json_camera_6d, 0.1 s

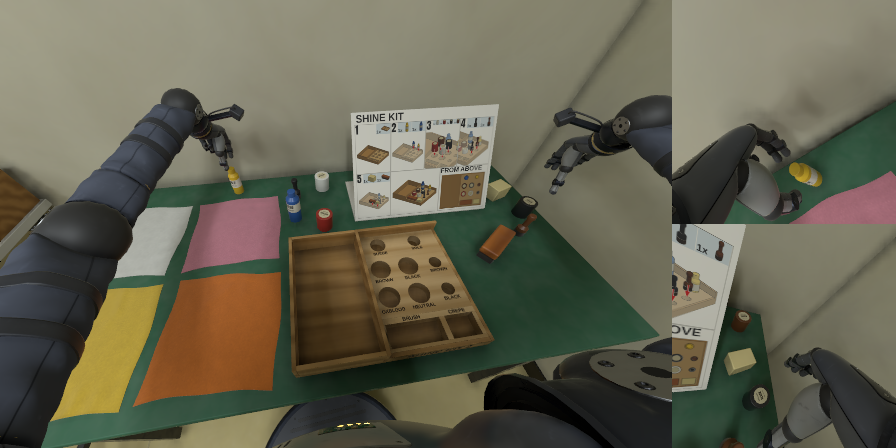R 561 -123 618, 0 66 75, 47 -66 59, 96, tips 15 -12 123, 21 106 124, 4 106 125, -13 107 122, -28 104 102. L -326 -191 712, 0 66 75, 21 73 -65, 46, tips 15 -16 124, 24 -77 125, 6 -77 125, -10 -40 66, -21 -39 59. Base. Head -12 49. Camera 544, 0 -66 -75
{"right": {"position": [0.561, -0.123, 0.618], "rotation": [-0.885, -0.352, 0.306, 0.466, -0.661, 0.588], "gripper": 0.096, "thumb": [0.015, -0.012, 0.123], "index": [0.021, 0.106, 0.124], "middle": [0.004, 0.106, 0.125], "ring": [-0.013, 0.107, 0.122], "little": [-0.028, 0.104, 0.102]}, "left": {"position": [-0.326, -0.191, 0.712], "rotation": [0.978, -0.157, 0.139, 0.209, 0.733, -0.648], "gripper": 0.046, "thumb": [0.015, -0.016, 0.124], "index": [0.024, -0.077, 0.125], "middle": [0.006, -0.077, 0.125], "ring": [-0.010, -0.040, 0.066], "little": [-0.021, -0.039, 0.059]}, "base": [0.000, 0.000, 0.000], "head": [-0.210, 0.847]}

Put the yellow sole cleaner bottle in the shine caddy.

{"right": {"position": [0.560, -0.123, 0.617], "rotation": [-0.885, -0.352, 0.306, 0.466, -0.661, 0.588], "gripper": 0.096, "thumb": [0.015, -0.012, 0.123], "index": [0.021, 0.106, 0.124], "middle": [0.004, 0.106, 0.125], "ring": [-0.013, 0.107, 0.122], "little": [-0.028, 0.104, 0.102]}, "left": {"position": [-0.329, -0.190, 0.721], "rotation": [0.978, -0.157, 0.138, 0.209, 0.733, -0.648], "gripper": 0.046, "thumb": [0.015, -0.016, 0.124], "index": [0.024, -0.077, 0.126], "middle": [0.006, -0.077, 0.125], "ring": [-0.010, -0.040, 0.066], "little": [-0.021, -0.039, 0.059]}, "base": [0.000, 0.000, 0.000], "head": [-0.210, 0.847]}
